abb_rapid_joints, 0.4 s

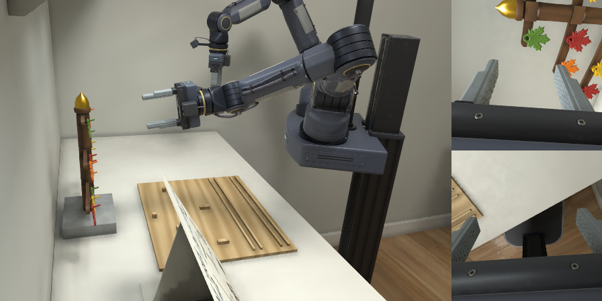R joints -30 37 4 89 -21 67 44, 446 3 286, 0 0 -100, 0 -100 0, 110. L joints 85 43 67 115 1 -46 32, 541 505 316, 90 41 -15, -13 -6 -99, 63. Torso joints 574. Base. Camera 252 1440 591, 9 -93 -36, -99 -12 6
T_ROB_R: MoveAbsJ [-29.9,37.4,4.2,88.7,-20.9,67.0,44.1], vmax, fine, tool0;
T_ROB_R: g_MoveTo 110.0;
T_ROB_L: MoveAbsJ [85.1,42.8,67.4,115.1,1.0,-45.8,32.4], vmax, fine, tool0;
T_ROB_L: g_MoveTo 62.7;
Set_torso [573.9];
Set_base [0.0,0.0,0.0];

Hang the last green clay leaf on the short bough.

T_ROB_L: MoveAbsJ [86.4,41.8,68.2,116.9,1.1,-46.4,33.1], vmax, fine, tool0;
